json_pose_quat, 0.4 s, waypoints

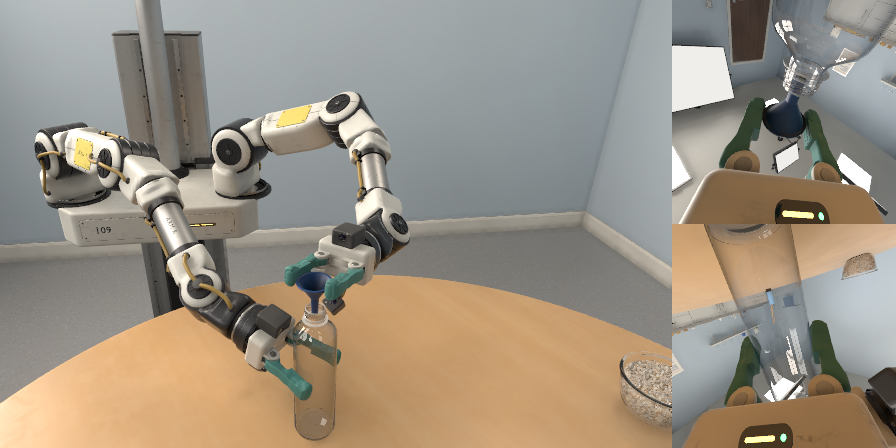R 653 274 101, 62 74 -26, -76 64 0, 56. L 652 271 239, 76 -64 12, 64 77 0, 41. Camera 1138 210 549, -89 16 -43, 17 99 2
{"right": {"position": [0.653, 0.274, 0.101], "rotation": [0.552, -0.335, 0.719, 0.256], "gripper": 0.056}, "left": {"position": [0.652, 0.271, 0.239], "rotation": [0.705, 0.226, 0.622, -0.256], "gripper": 0.041}}

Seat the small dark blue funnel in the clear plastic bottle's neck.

{"left": {"position": [0.651, 0.271, 0.220], "rotation": [0.701, 0.225, 0.626, -0.256], "gripper": 0.039}}
